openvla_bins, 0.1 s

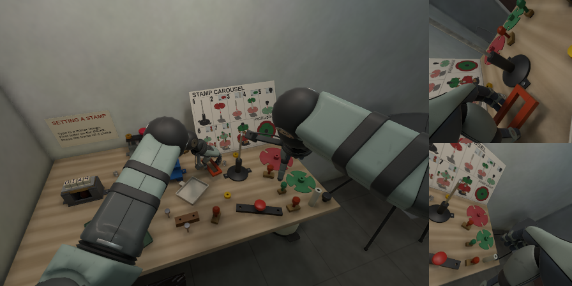R 186 56 522, 0 78 63, 55 -53 65, 81, tips 13 -10 103, 18 89 104, 3 90 105, -11 90 102. L -13 92 853, -7 71 70, -86 31 -39, 39, tips 13 -14 105, 20 -66 105, 5 -66 105, -9 -34 51. Base. Camera 1474, 0 -77 -63

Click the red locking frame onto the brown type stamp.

128 128 128 128 128 128 255 128 128 128 128 128 128 128 128 128 128 128 128 125 115 116 129 125 126 78 128 131 129 128 126 128 128 126 128 128 128 127 128 128 128
